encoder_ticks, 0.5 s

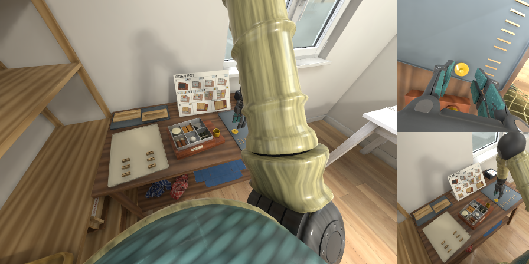R joints 139 11 -43 117 41 -32 28, 510 -602 88, 0 0 -100, -97 25 0, 48. Torso joints 582. Head -33 46. Camera 117 -44 652, 59 -38 -72, -54 -84 0
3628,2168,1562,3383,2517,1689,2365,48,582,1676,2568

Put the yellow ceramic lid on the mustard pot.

3591,2213,1600,3375,2534,1748,2350,27,582,1678,2568
